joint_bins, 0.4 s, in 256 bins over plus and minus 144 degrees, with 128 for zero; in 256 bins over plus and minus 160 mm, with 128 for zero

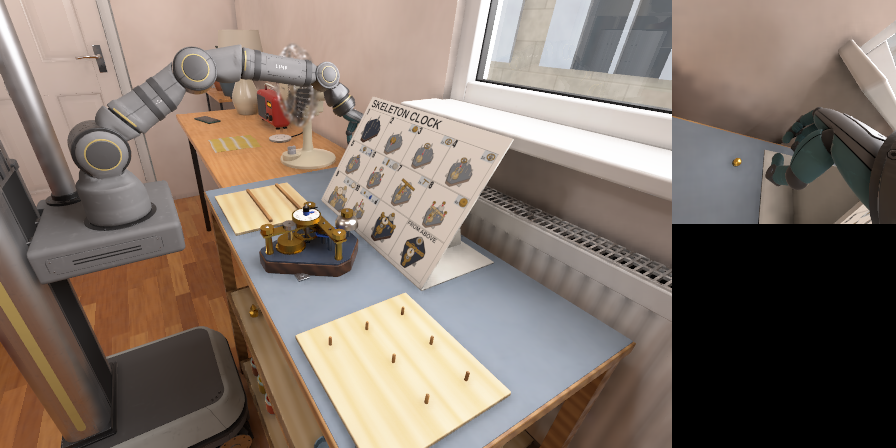R joints -9 51 -20 52 -3 47 32, 689 -46 116, -1 0 -100, 87 -50 -1, 10, tips 15 23 90, 15 55 92, 5 37 62. Torso joints 449. Base. Camera 157 -876 428, 41 76 -50, 88 -47 1

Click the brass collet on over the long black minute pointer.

127 131 128 132 128 122 130 34 128 128 128 128 128 128 128 128 128 128 128 128 128
